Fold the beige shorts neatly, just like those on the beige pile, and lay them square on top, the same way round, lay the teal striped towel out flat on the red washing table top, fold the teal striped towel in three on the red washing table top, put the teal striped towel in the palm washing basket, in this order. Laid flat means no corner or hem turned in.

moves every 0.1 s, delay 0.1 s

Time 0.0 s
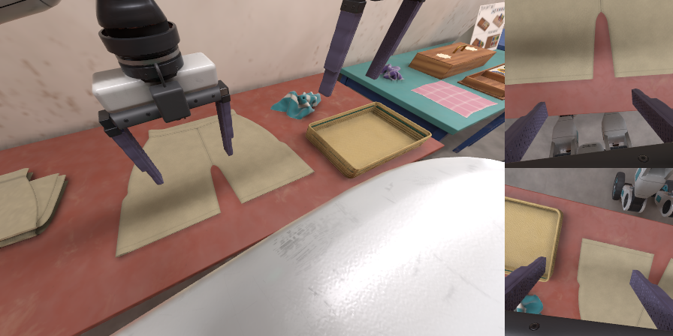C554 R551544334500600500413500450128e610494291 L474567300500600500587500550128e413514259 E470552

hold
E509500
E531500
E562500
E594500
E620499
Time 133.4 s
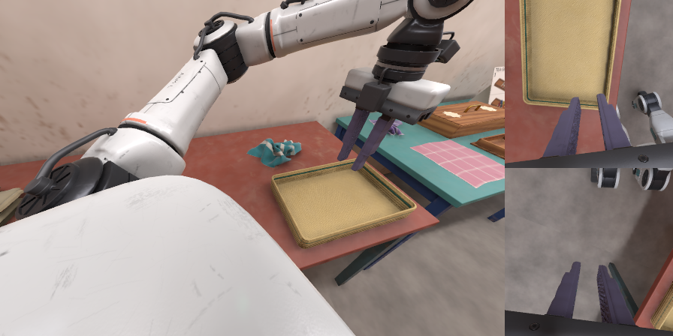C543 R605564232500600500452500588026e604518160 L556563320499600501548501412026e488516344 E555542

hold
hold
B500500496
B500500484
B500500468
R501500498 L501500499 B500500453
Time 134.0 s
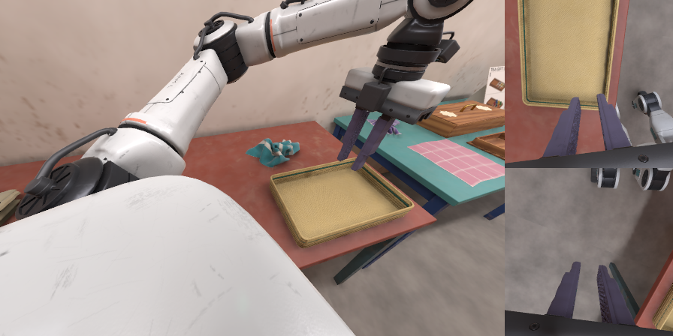C543 R605563232500600500452500588026e604518160 L556563320500600500548501412026e488516343 E555542

B500500442
R500500499 L501500499 B500500436
B500500435
B500500439
B500500447
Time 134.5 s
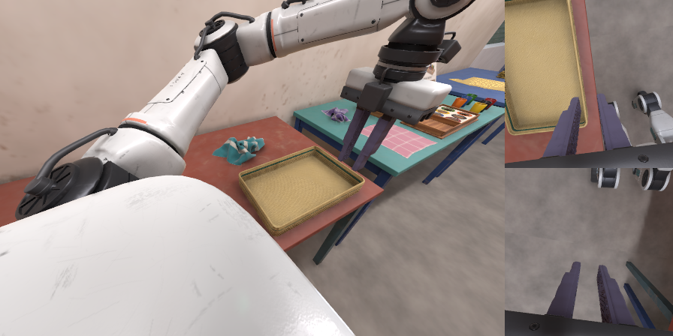C543 R605563232500600500452500588026e604518160 L556563319499600501548501412026e488516344 E555542

B500500459
B500500475
R500500501 L499500501 B501500490
R499500502 B509500499
B523500501
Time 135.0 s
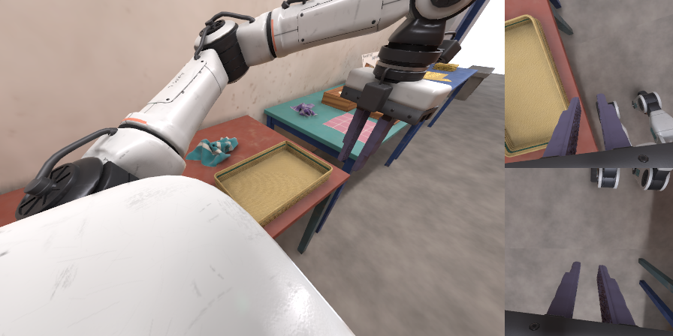C543 R605563232500600500452500588026e604518160 L556563320499600501548501412026e488516344 E555542

B537500500
B548500499
B555500499
B557500499
B554500499
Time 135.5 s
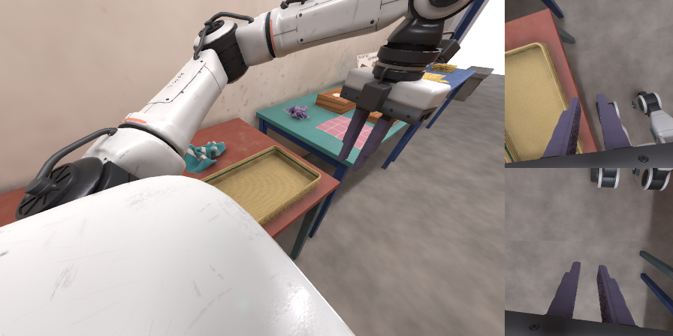C543 R605563232500600500452500588026e604518161 L556563320500600501548501412026e488516344 E555542

B547500499
B537500499
R499499499 B523500499
B509500500
B500500504
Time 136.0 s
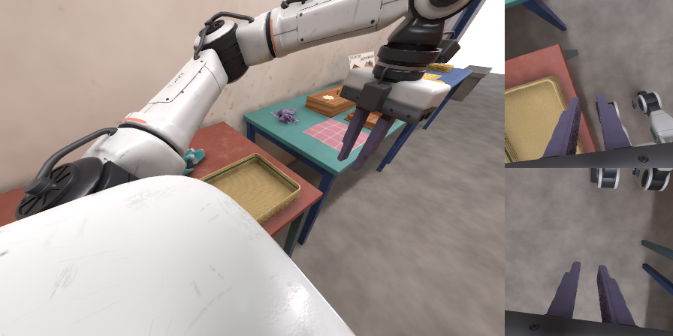C543 R605564232500600500452500588026e603518160 L556564320499600500548501412026e487516343 E555542

B498500510
B499500518
B501500525
R500500501 L499500501 B501500532
B501500539
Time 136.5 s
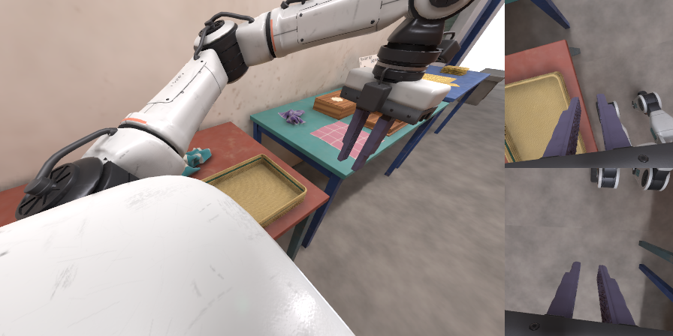C543 R605563232500600500452500588026e604518161 L556563320499600501548501412026e488516344 E555542

B500500546
R500500501 B500500552
B500500557
B500500562
L499500501 B500500566
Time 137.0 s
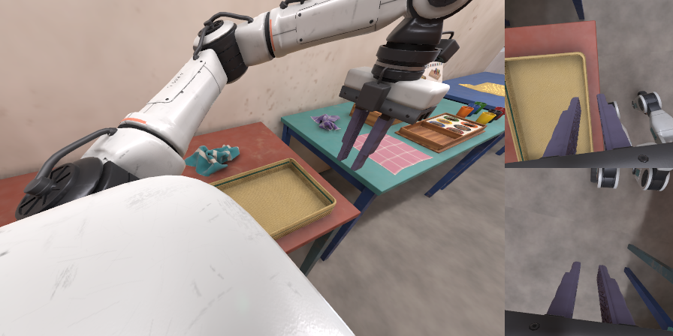C543 R605563233500600500452500588026e604518161 L555563320499600501548501412026e487516344 E555542

B500500570
B500500574
B500500577
B500500579
B500500580
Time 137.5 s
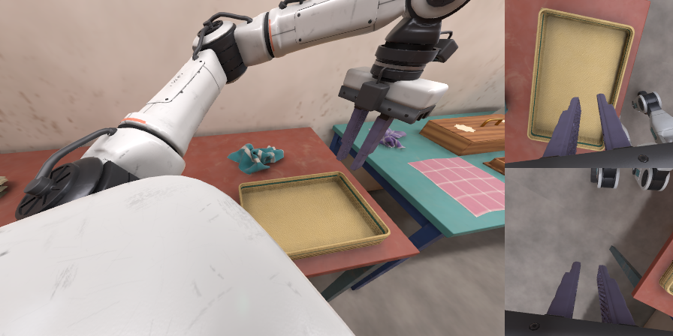C543 R605563233500600500452500588026e604518161 L555563320500600501548501412026e487516344 E555542

B500500581
B500500581
B500500580
B500500579
B500500578
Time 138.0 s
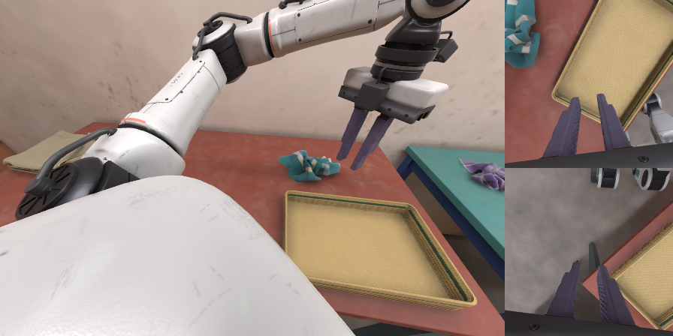C543 R605563233500600500452500588026e604518161 L555563320500600500548501412026e487516344 E555542

B500500575
B500500572
R500500500 B500500568
B500500563
B500500558
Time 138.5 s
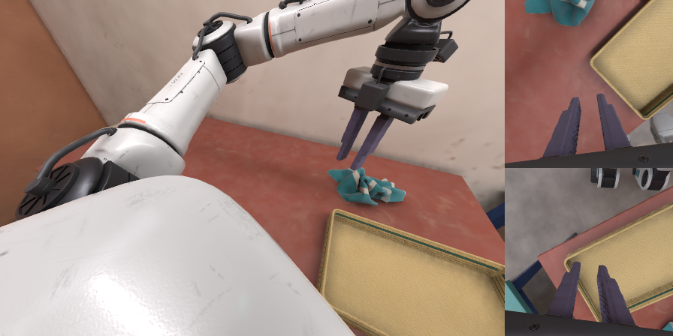C543 R605563233500600500452500588026e604518161 L555563320500600500548501412026e487516344 E555542

B500500553
B500500548
L501500499 B500500541
R500500499 B500500534
B500500528
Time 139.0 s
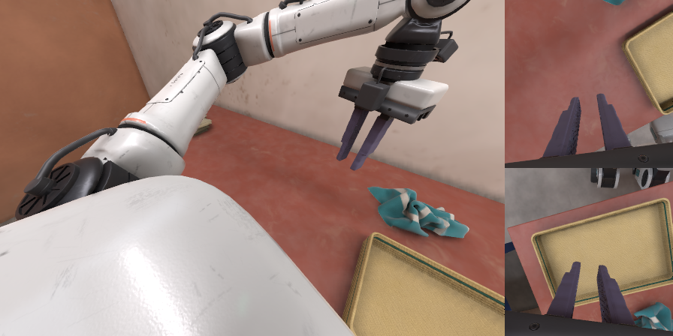C543 R605563233500600500452500588026e604518161 L555563320500600500548501412026e487516344 E555542

B500500521
B500500513
R500500499 B500500506
L501500499
hold
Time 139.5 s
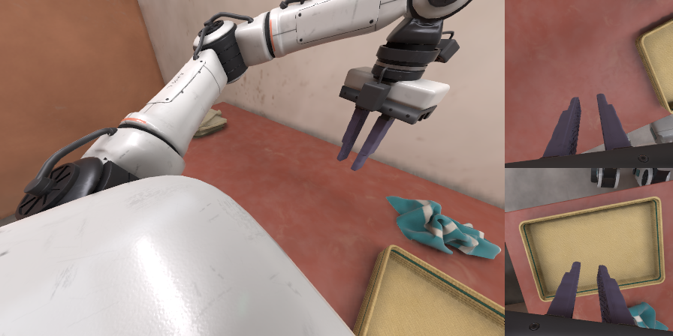C543 R605563232500600500452500588026e604518161 L555563320500600500548501412026e488516344 E555542

hold
hold
E495500
E476501
E445503
E411505
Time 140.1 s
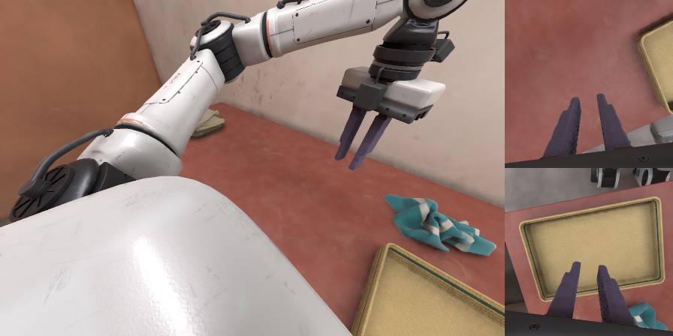C543 R605563235500600500449500586026e606518164 L553563321499600501550501414026e484516343 E553542

E384506
E369507
E368507
E382507
E408505
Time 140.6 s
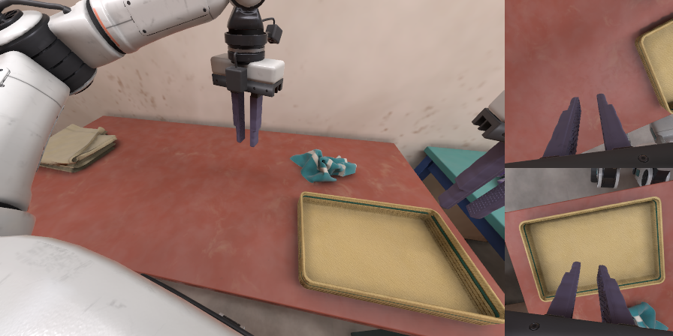C545 R582563293500600500409500542026e623517235 L491563335499600500590501457026e422515314 E519544

E444503
hold
hold
hold
hold
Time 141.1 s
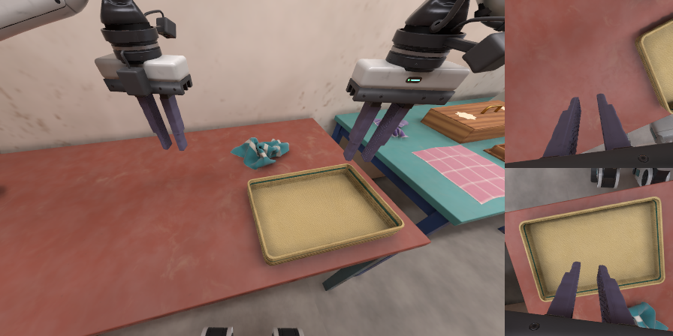C546 R557562316500600500401500511026e615517274 L457562326499600500599501488026e398515284 E500545

hold
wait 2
B508500500
B521500500
B529500500
B526500500
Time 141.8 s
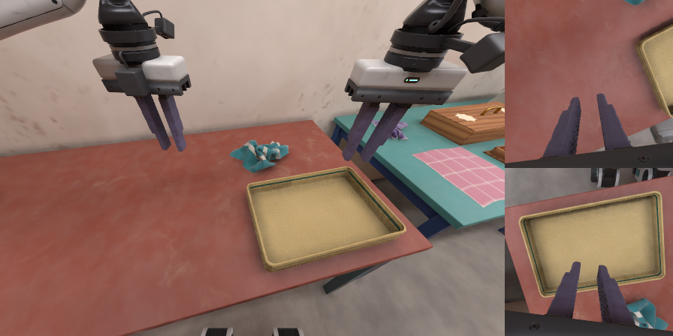C546 R557562316500600501401500511026e615517273 L457562326499600500599501489026e398515283 E500545

B514500500
hold
hold
hold
hold
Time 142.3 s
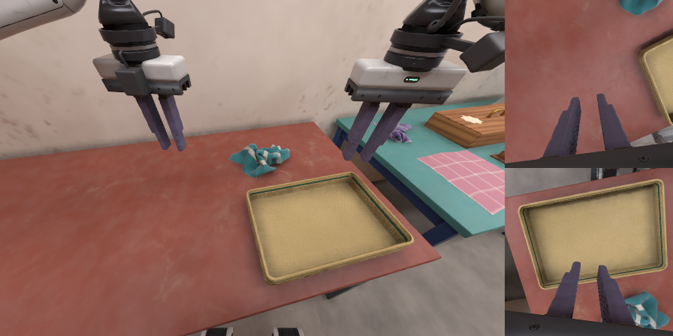C546 R557562316500600500401500511026e615517274 L457562326499600500599501489026e398515284 E500545

hold
hold
R495504507500498500540 L501505505501502500540
R490509515500496500540 L503511512502504499540
R485515523501494500540 L505517520503506499540
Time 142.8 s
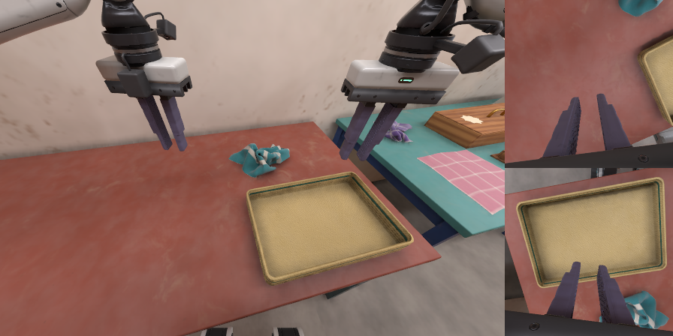C546 R555563318500600500400500509026e614517275 L457564327499600501599501487026e398515284 E500545

R481519529502492500540 L506520524504507499540
R479520532501491500540 L507522526504508498540
R478519533501491500540 L507522526505508498540
R478519532502492501540 L506522526505508498528
R478520531502492501540 L507522526505508498500
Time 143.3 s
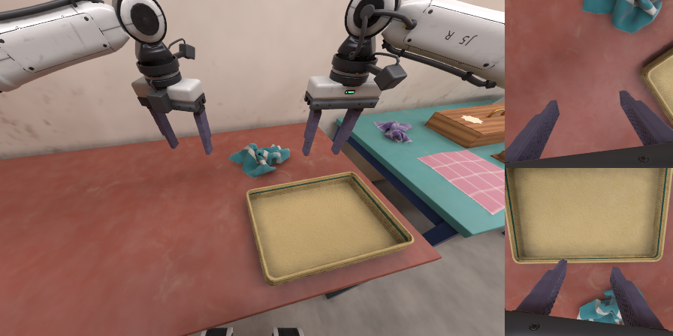C546 R544574334500600501400500493066e602521286 L461575341503600508596499473100e402521288 E500545

R479520532502491500540 L507522526505508499500
R479519533503491500540 L507522526505508499500e507507505
R478519532503491501522 L507521526505508498500e507508505
R479518531502492501500 L506520524505507498500
R483515526502493500500 L505517520504506499500
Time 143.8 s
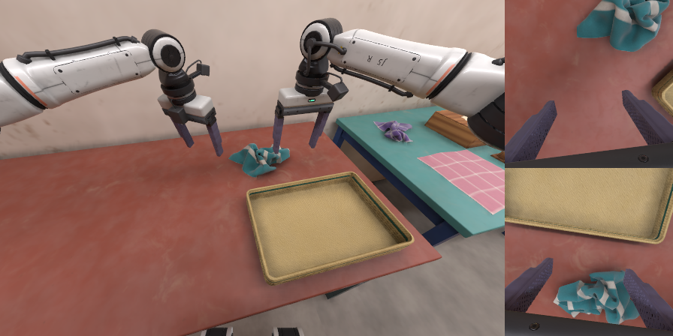C546 R532584352499600503403499477119e586526295 L465587355508599515591499458100e406527292 E500545

R488511518502495500500 L504512514503505499500
R494506509 L503506507
L501502502
hold
hold
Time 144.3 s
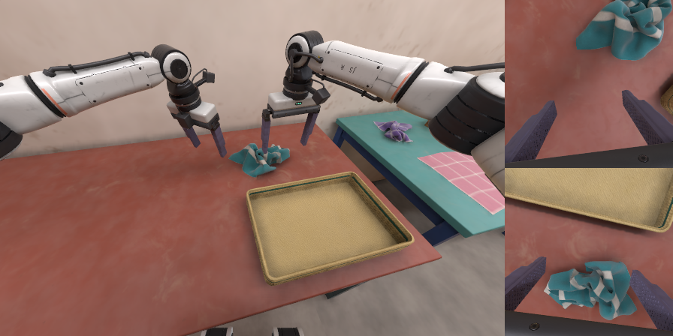C546 R528588359498600505404500471128e577528298 L466592360510598518588500453100e408530294 E500545

B500500501
B503500511
B507500527
R498500501 B511500540
L498501500 B511501541
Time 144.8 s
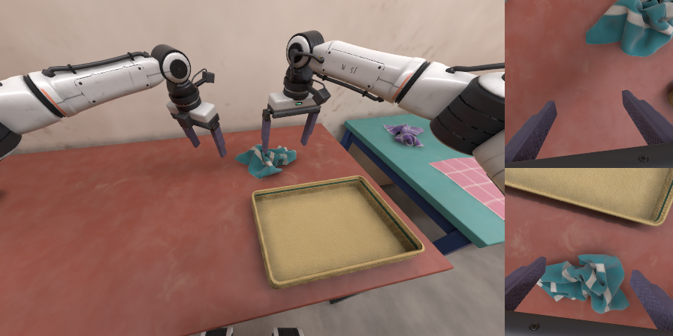C546 R528588359498600505404500471128e579528296 L466592360510598518588500453100e409530295 E500545

B508501529
hold
L503499500
R502500500
L500500500
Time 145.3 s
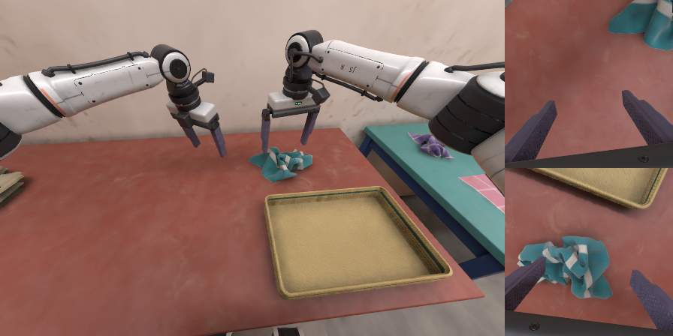C546 R528588359498600505404500471128e576528298 L466592360510598518588500453100e408531294 E500545

hold
hold
hold
R501502500500504500460
R503504500500508500460
R505507501499512500460
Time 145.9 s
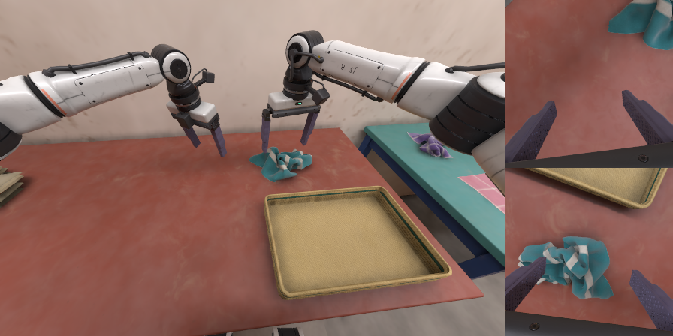C546 R528589359498600505404500474128e577528298 L466592360510598518588500453100e408530294 E500545

R505508501499516500460
R505509501500518500460
R506509501500518501460
R506509500499517501460
R505509500499517500465
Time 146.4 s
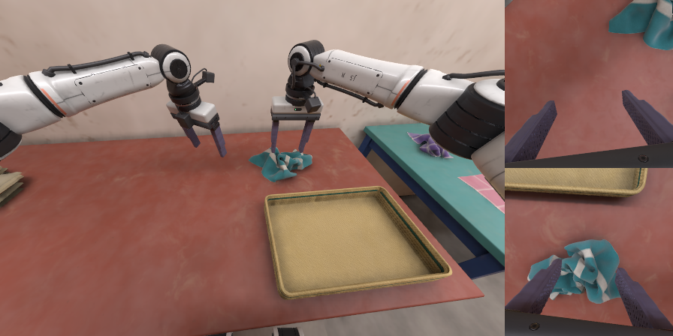C546 R531593359499600505400499504071e579530298 L466592360510598518588500453100e408530294 E500545

R505509501499518500500
R506509501499518500500
R506509501500517500500
R505509501500517501500
R505509500499518501500
